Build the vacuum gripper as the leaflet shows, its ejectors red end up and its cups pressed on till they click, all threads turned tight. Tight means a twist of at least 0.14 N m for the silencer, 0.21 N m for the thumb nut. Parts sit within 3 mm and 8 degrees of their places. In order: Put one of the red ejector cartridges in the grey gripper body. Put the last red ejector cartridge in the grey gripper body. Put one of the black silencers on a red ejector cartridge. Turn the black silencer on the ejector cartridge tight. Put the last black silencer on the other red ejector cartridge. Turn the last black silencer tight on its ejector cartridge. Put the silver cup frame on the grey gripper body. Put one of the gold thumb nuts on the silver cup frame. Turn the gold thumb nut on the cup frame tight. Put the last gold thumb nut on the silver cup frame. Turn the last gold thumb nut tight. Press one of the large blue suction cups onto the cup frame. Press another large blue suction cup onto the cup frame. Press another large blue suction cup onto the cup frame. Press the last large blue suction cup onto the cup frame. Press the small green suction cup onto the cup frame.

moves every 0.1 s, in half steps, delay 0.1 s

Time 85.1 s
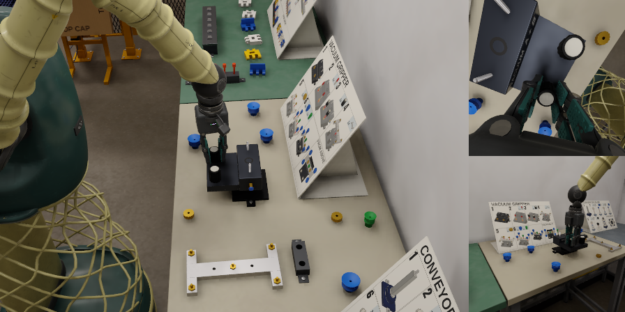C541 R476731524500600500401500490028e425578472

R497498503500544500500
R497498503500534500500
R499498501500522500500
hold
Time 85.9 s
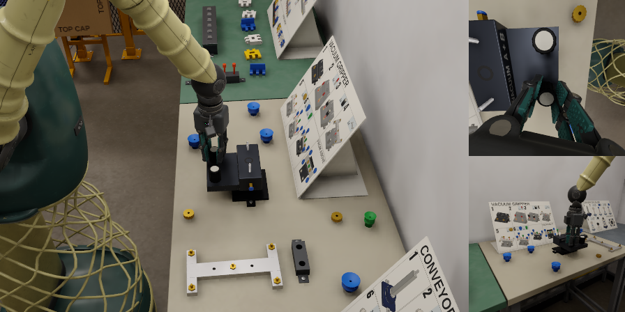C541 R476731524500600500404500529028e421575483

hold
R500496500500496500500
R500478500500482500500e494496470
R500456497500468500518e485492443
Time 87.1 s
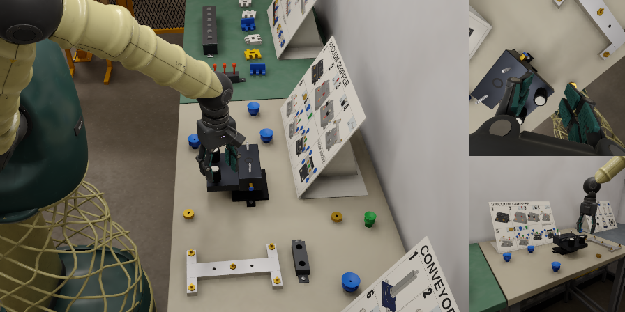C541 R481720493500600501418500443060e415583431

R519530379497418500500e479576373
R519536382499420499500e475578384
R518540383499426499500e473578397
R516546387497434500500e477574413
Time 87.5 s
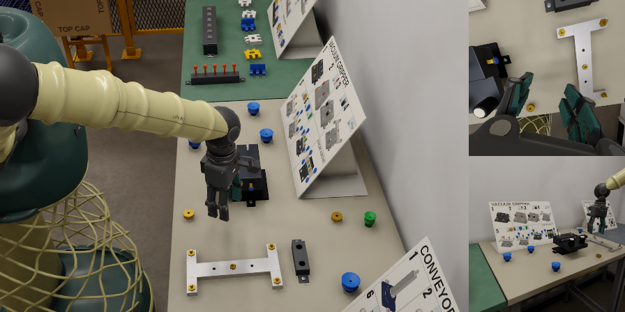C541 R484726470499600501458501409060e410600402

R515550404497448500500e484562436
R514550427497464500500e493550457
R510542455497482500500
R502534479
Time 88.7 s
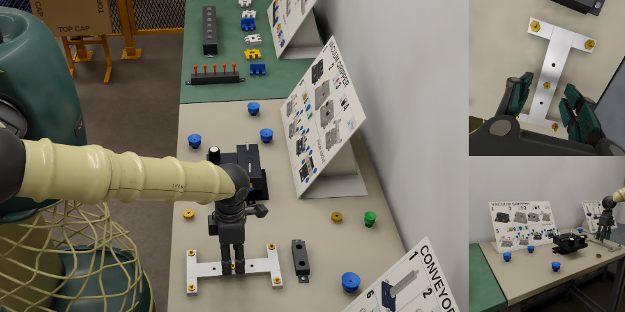C541 R487742443499600500507500400060e407616386

R501542501
R500542500e520516501
R500528500e513514499
R499514501e507508499
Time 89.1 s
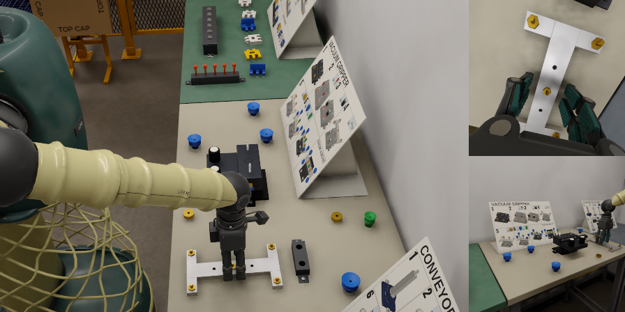C541 R488749443499600500507500400060e411619387

R499504501
hold
R499500501499500499460
R500500500499500499460
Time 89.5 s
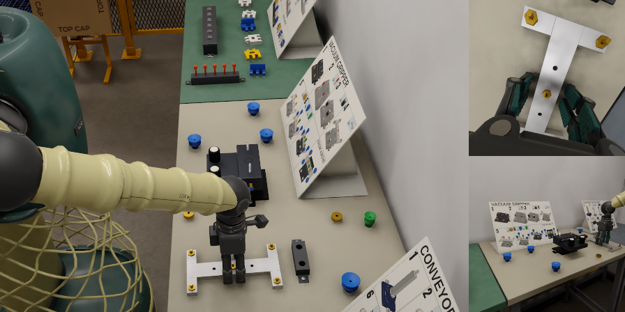C541 R488751443499600500507500400060e412620386

R501500501500500500460
R501500501500500500460
hold
hold
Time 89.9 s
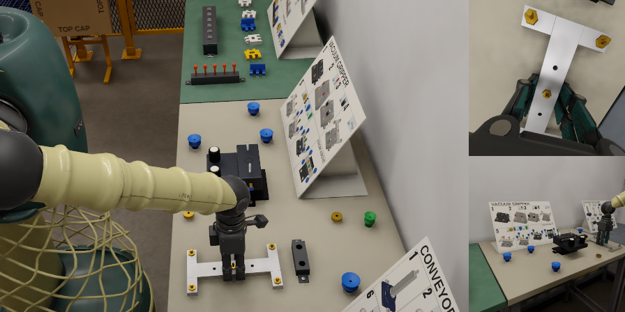C541 R488751443499600500507500400040e412619387

R499490501
R500476503500498500500
R500452508500482500500
R498430521500464500500e472488490
R497410547500448500500e479484498
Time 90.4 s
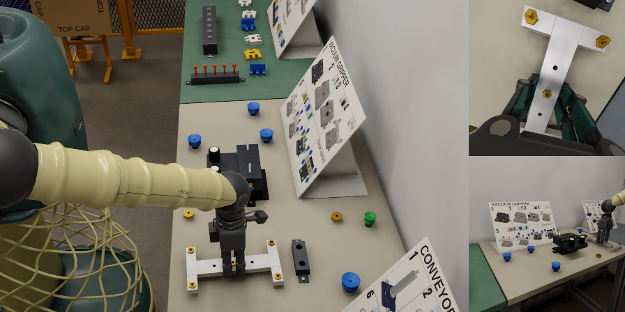C541 R488746444499600500512500401040e410618386

R498402569500436500500e491476511
R500408592500430500500e510472526
R504416605500428500500e524474535
R508428612500428500500e539478546
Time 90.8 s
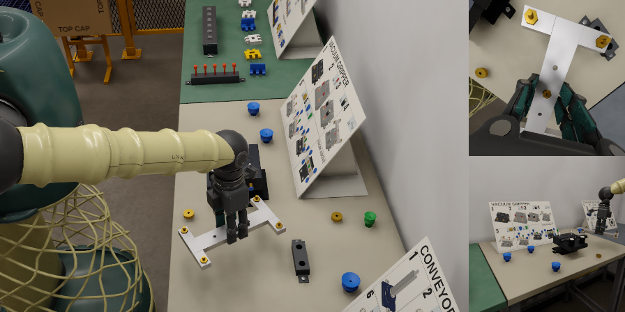C541 R488727457499600500554500416040e408613388

R512440617501428501500e549482553
R517454622501430501500e560488562
R523464626501430499500e568494568
R527476627501436499500e573498574
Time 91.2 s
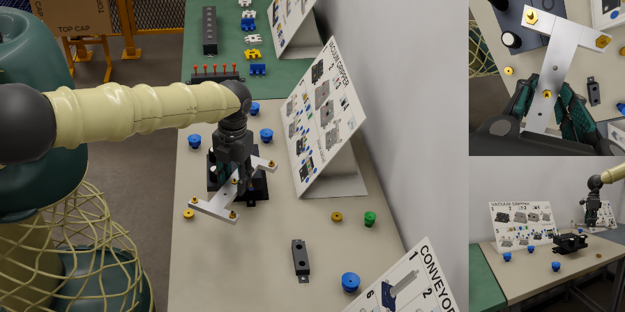C541 R490714482499600499590501456040e418608400

R529488626501444499500e576504580
R528506613501456499500e572510575
R524520592501468499500e561514566
R516526559503484500500
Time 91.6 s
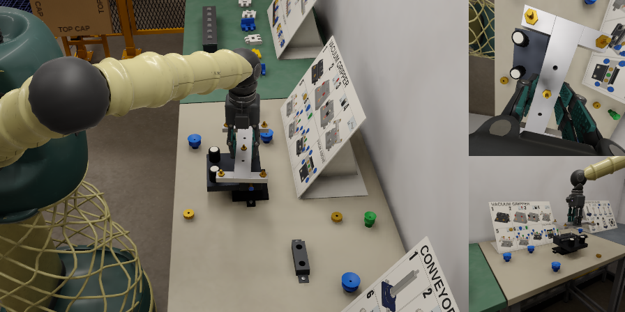C541 R497712507499600499600501497040e434609416

R507528531
R502518511
R500510503
hold
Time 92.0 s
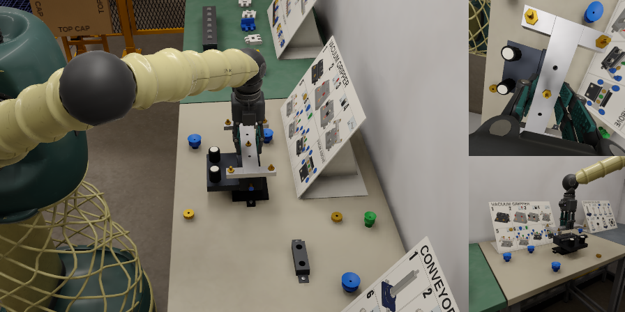C541 R499718516499600500600501504040e441611423

hold
hold
R500500500
R500504500
R500506500
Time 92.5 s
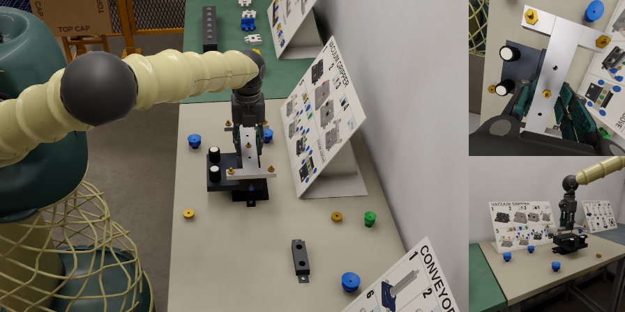C541 R499719516499600500600501504040e441611423

R500506500
R497506500
R497508500
R500508500
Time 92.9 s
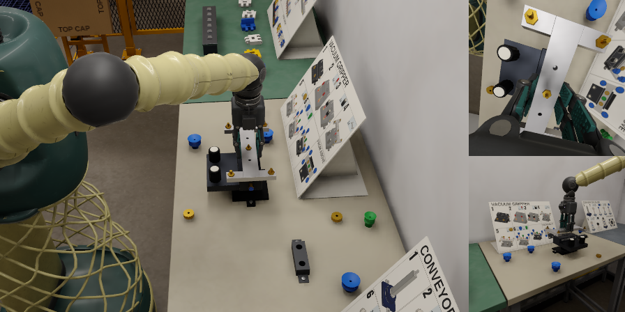C541 R499720516499600500600501504040e441612423

R500508500
R499506501
R499506501
R500506500
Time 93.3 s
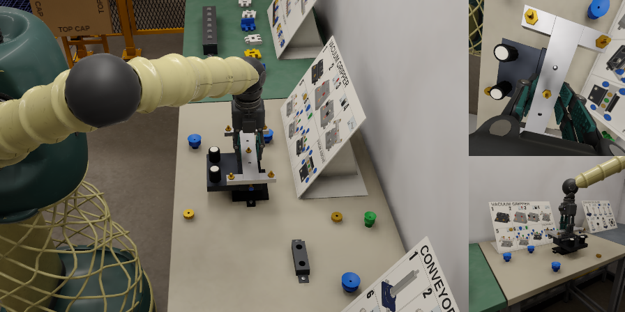C541 R499723516499600500600501504040e442613424

R500508500
R499508501
R499508501e506508500
R499506501e506508500
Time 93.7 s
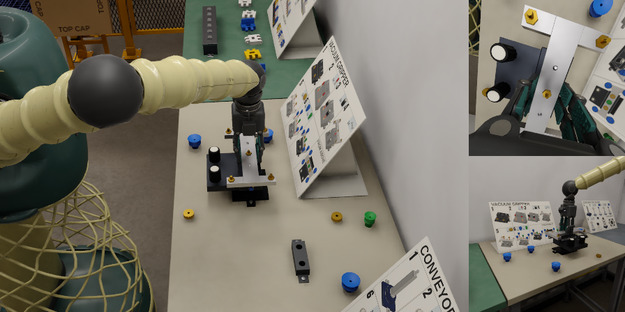C541 R499725516499600500600501504040e443613424

R500508500e506508500
R500508500
R499506501
R499504501
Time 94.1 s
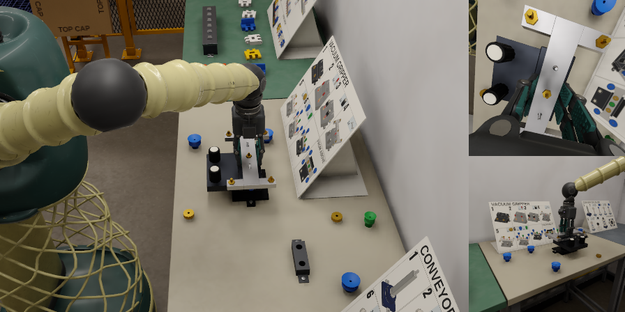C541 R499727516499600500600501504040e444615424

hold
hold
R500498500
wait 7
R500500500500500500514
hold
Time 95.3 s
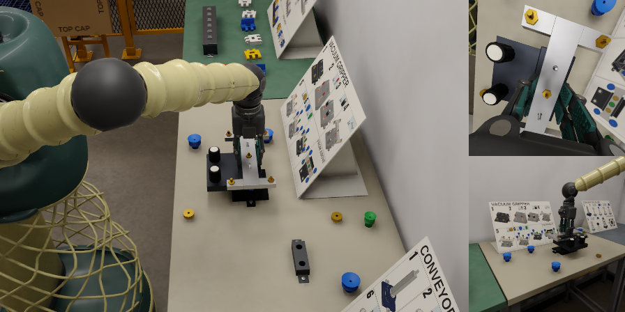C541 R499727516499600500600501504040e444615424

hold
hold
R499494501
R499476501
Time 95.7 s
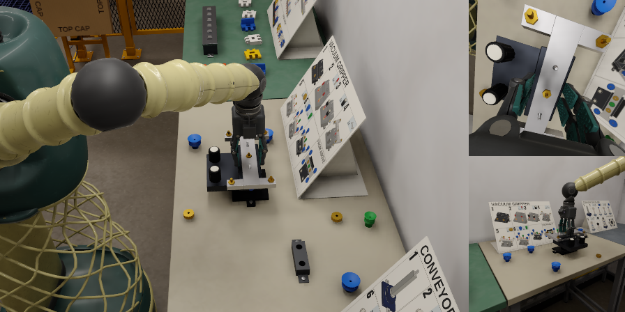C541 R499727515499600500600501504054e444615424

R506456497500500500494
R529444484500496500500
R557448467500492500500e492506480
R584468447500488500500e504524478
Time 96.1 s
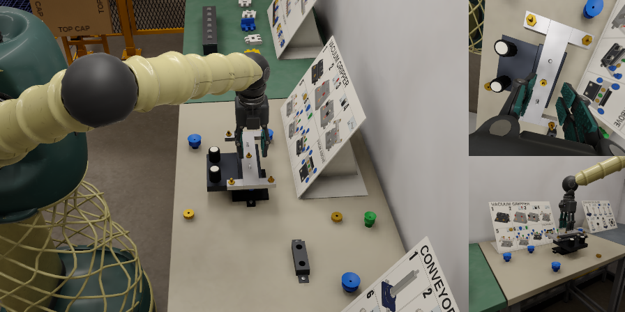C541 R503717513500600500600500506048e441612423

R599494434500486500500e514538479
R601520429499484499500e522548483
R598538429499484499500e527554488
R598552435499484499500e533558497
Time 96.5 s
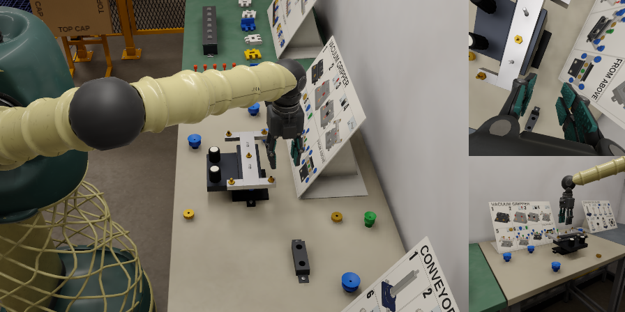C541 R523718499499600500599501517048e444620418

R597560441499486499500e538560506
R597566449499486499500e543564515
R594568457499488499500e544566522
R578570469499490499500
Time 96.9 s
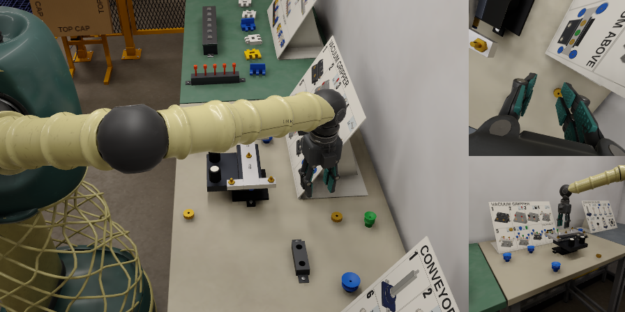C541 R544730487498600500596502527048e452633419

R557566480
R533554492499496496500
R514540495
R503524500
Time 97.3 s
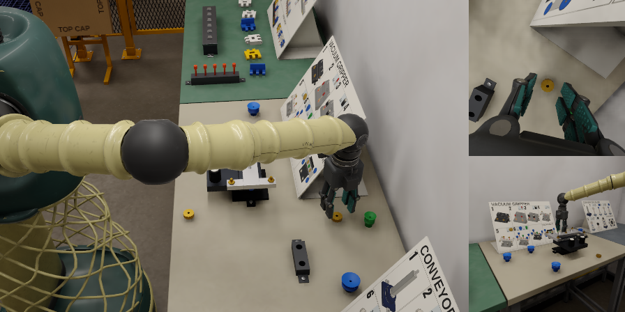C541 R555743482499600500595501531048e459644423

R501510501
R500502503
R499500501
hold
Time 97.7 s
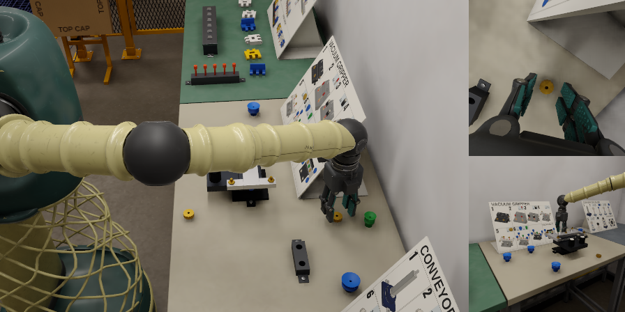C541 R555745482500600500595501531048e459645424

R500500500
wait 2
R499512501
R499526501e506520497
R500528500
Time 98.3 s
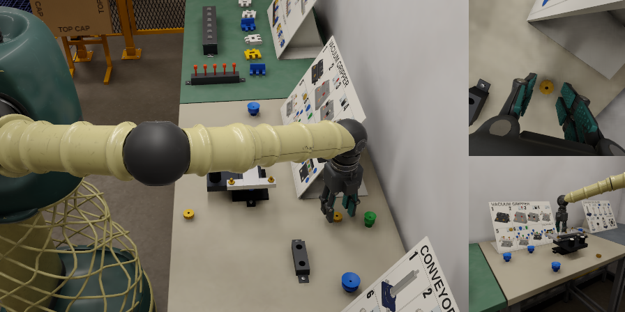C541 R555746482500600500595500531048e459645424

R501520499
hold
hold
R499498501500500500460
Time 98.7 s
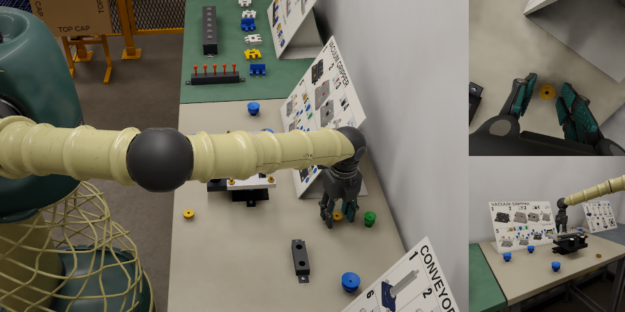C541 R555751482500600500595501531048e460648424

R499500501500500500460
R500500500500500500460
R500500500500500500474
hold
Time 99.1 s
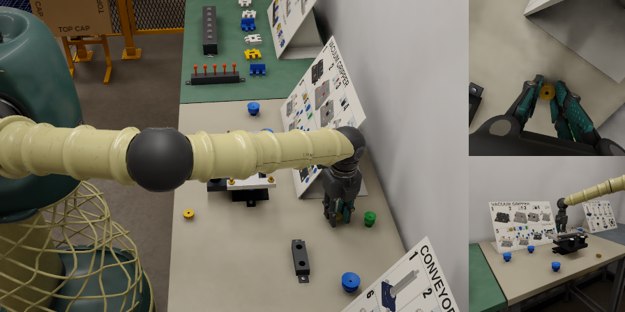C541 R555751482500600500595501531025e460648424

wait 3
R499490501
R499478501500496500500
R493466504500478500500
R483458508500456500500
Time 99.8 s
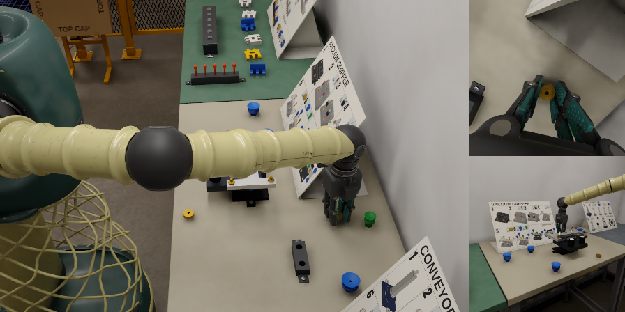C541 R555749482500600500595500532025e460647423

R464448514500432500500e480480475
R447438522499416501500e473480465
R434438525499410501500
R428440528500410503500
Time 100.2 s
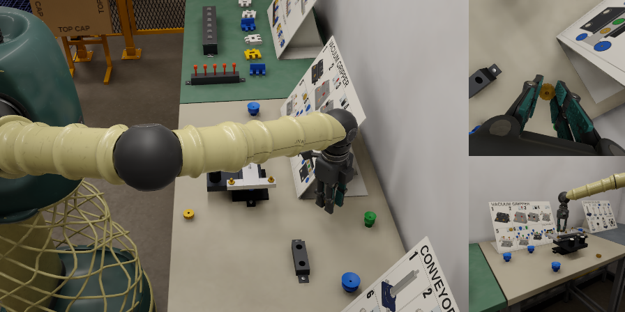C541 R548738485500600499570500571025e455643418

R427440529501410501500e469478466
R425442531501410501500e472486466
R425444531500408503500e473486471
R422446531500408503500e476486473
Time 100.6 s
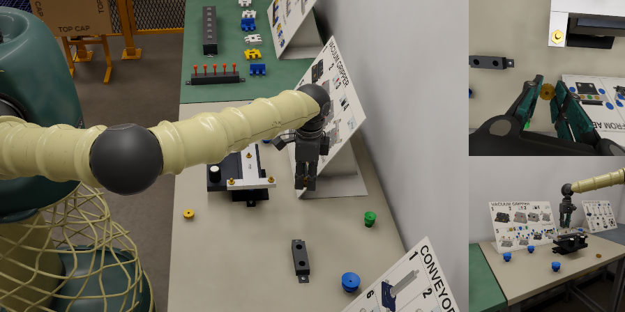C541 R532725491500600500510500599025e448638411

R421450532500408503500e477490475
R419456533499410501500e480492478
R418472532499418501500
R424484532500430503500
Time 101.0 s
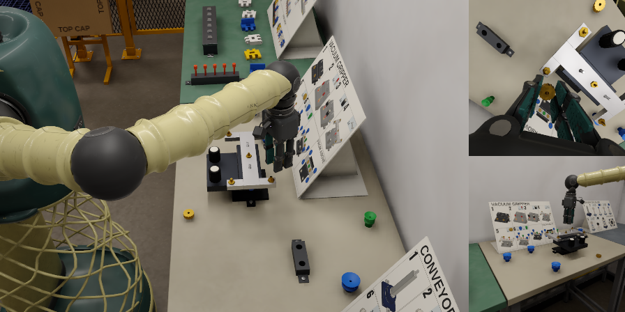C541 R515715498500600499445501584025e443635405

R445498523500454503500e498520486
R471504513501476501500e506538486
R486510508501486501500e511550485
R485510511500488503500e521578484
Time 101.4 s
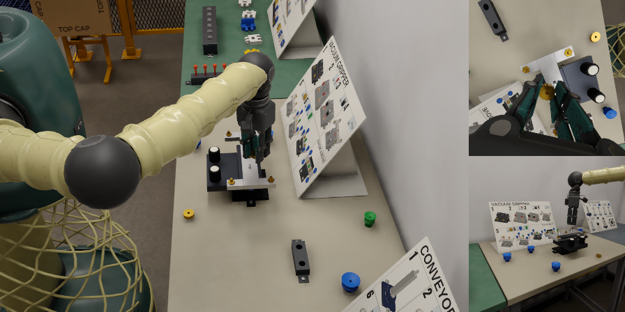C541 R504713503500600499419500558025e442638402

R482510513499488501500e526610481
R487510504500490500500e521618481
R492514497e510580488
R492518500e504536496
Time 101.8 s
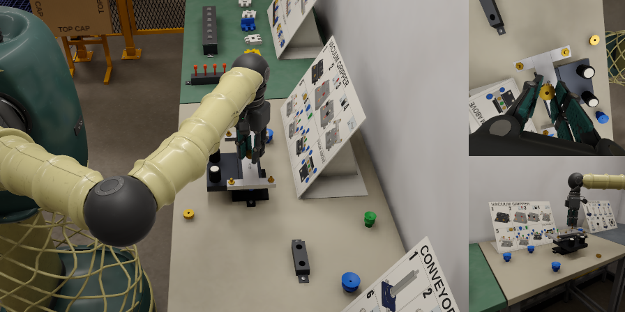C541 R501715505499600499414500550025e446658398

R494514505
R498508504
R500504500
hold
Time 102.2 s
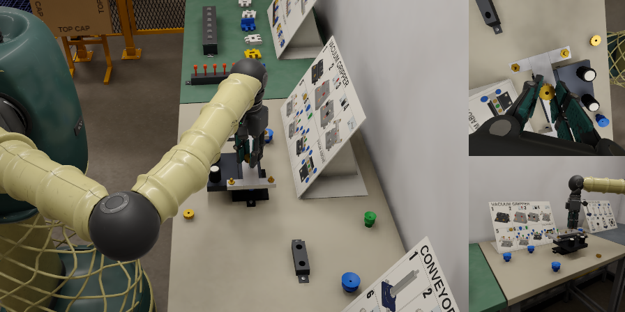C541 R500718505499600499414500550025e447663398

hold
hold
hold
hold
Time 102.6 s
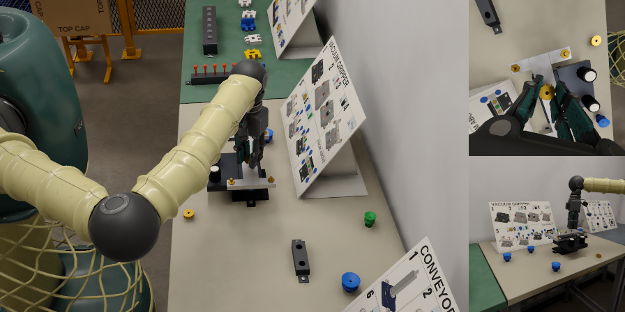C541 R500718505499600499414500550025e447663398

R500504503
R498506504
R500508503
R499508501
R499510501
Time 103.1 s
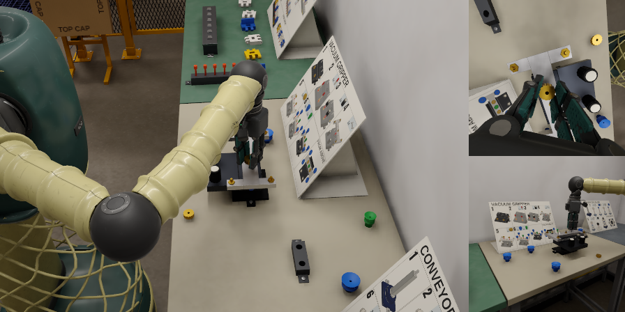C541 R500719505499600499414500550025e447663398

R500510500
R500508500
R500508500
R499508501
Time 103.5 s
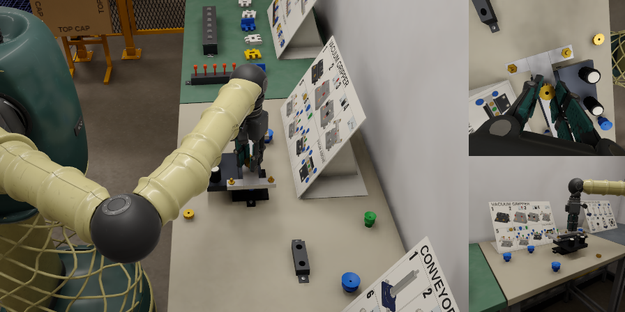C541 R500722505499600499414500550025e447664398

R499508501
R499506501
R499500501
hold
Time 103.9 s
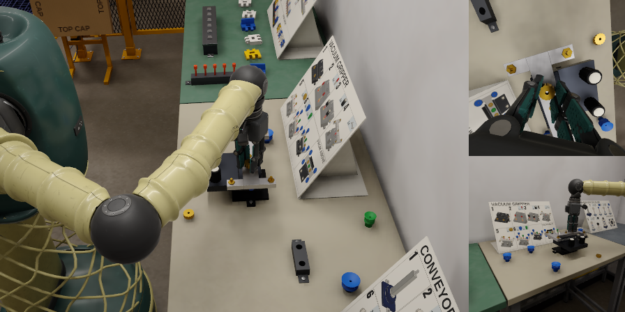C541 R500722505499600500414500550025e447664398

hold
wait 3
R499500501500544500500
R499500501500586500500e499488501
R499500501500604500500e499490501
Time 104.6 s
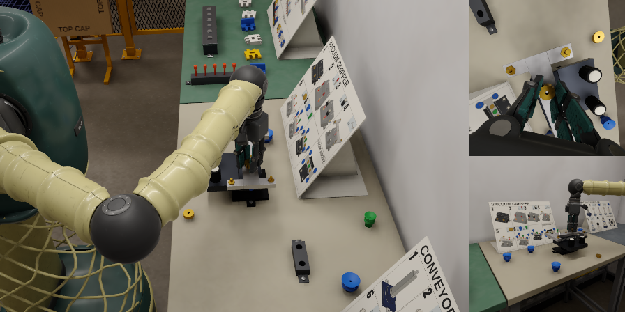C541 R500722505499600500420500561025e447663398

R499500501500606500500e499490501
R499500501500606500500
R499500501500606500500e499486501
R499500501500606500500
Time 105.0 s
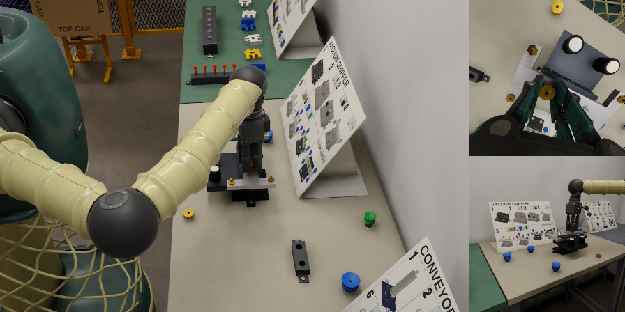C541 R500722505499600500486500599025e446660398

R499500501500606500500e499488501
R499500501500606500500
R499500501500604500500e497488500
R499500501500604500500e499490501
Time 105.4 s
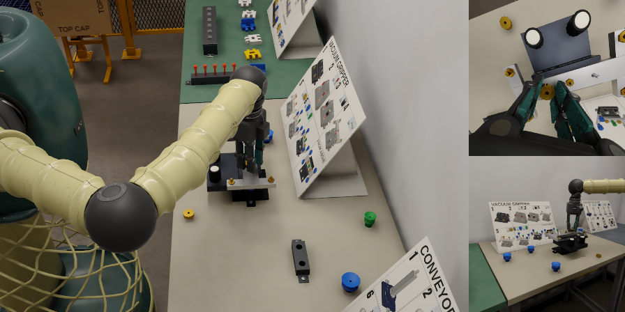C541 R500722505500600500561501580025e446657398

R499500501500606500500
R499500501500606500500e497484503
R499500501500606500500
R499500501500606500500e498484504
